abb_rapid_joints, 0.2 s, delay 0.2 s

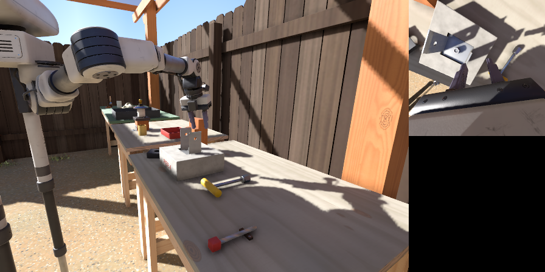R joints 60 106 -86 110 -78 75 -3, 744 3 206, 21 13 -97, 80 -60 9, 44. Torso joints 622. Base. Camera 518 -798 358, 28 93 -23, 96 -29 1
MoveAbsJ [60.3,106.1,-85.9,110.4,-78.1,74.5,-2.6], vmax, fine, tool0;
g_MoveTo 44.1;
Set_torso [622.3];
Set_base [0.0,0.0,0.0];

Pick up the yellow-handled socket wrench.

MoveAbsJ [74.7,99.3,-88.5,116.1,-93.3,57.8,14.0], vmax, fine, tool0;
Set_base [0.1,0.0,0.0];
